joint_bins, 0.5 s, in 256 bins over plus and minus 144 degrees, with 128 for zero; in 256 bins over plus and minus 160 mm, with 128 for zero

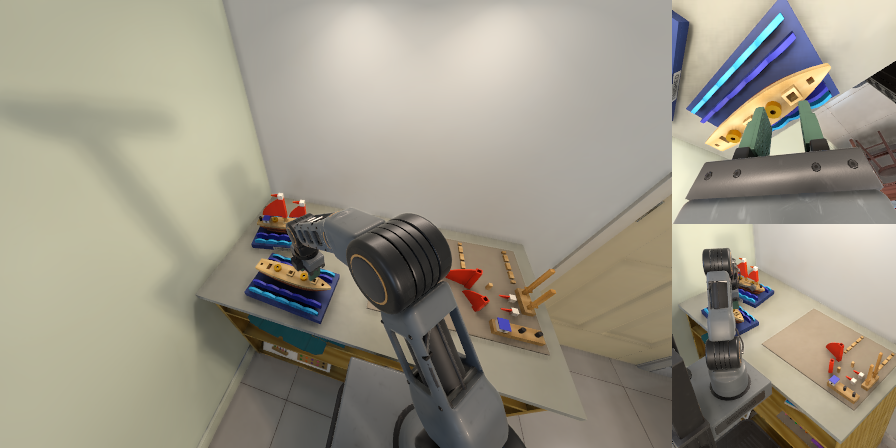R joints -50 35 95 0 49 84, 373 376 945, 0 0 -100, -55 -84 0, 36. Torso joints 526. Base. Camera 17 189 1556, 67 19 -71, 27 -96 0

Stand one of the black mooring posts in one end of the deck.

138 118 145 127 120 123 84 128 128 128 128
